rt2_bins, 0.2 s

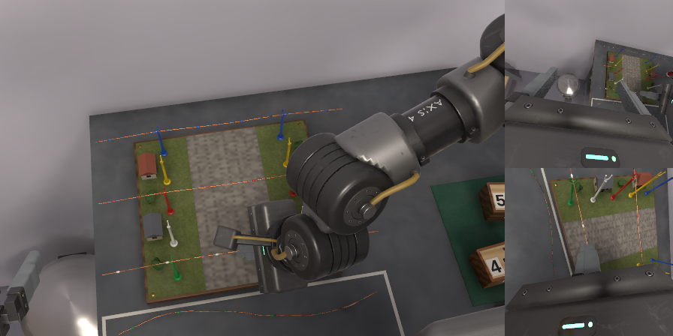R 359 197 924, 34 34 -88, 94 -5 34, 0. L 327 487 1125, 74 -8 -67, -10 -99 1, 110. Camera 101 256 1675, 45 -11 -88, -22 -98 1

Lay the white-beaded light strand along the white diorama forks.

0 131 128 142 128 127 128 253 128 128 128 128 128 128 0
